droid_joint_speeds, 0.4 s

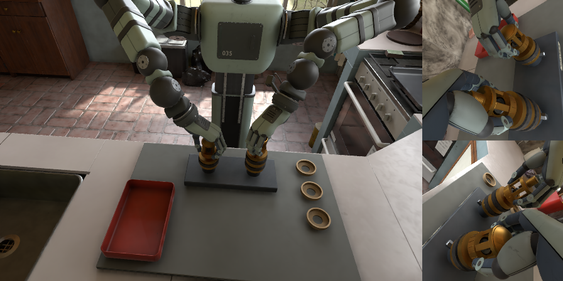R joints 127 26 39 97 11 -33 -86, 504 -70 112, 0 0 -100, 11 99 0, 34, tips 11 17 104, 18 65 105, 3 63 105, -10 58 102. L joints 123 35 63 111 41 -3 -55, 501 63 139, 0 0 -100, -70 72 0, 34, tips 12 -18 104, 18 -66 105, 3 -65 105, -10 -59 103. Torso joints 781. Base. Camera 994 -29 610, -73 -5 -69, -8 100 1

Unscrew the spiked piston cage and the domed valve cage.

[-0.26, -0.62, -0.31, -0.97, -0.47, -1.53, -1.20, 0.76, 0.001, -0.013, 0.005, 0.000, 0.006, 0.002, 0.000, 0.003, 0.001, 0.000, 0.000, 0.000, 0.13, -0.79, 0.08, -0.02, 1.09, 0.36, 2.43, 0.76, -0.002, 0.008, 0.002, 0.002, -0.005, 0.002, -0.001, -0.003, 0.001, 0.000, 0.000, 0.000, -0.001, 0.000, 0.000, 0.000]
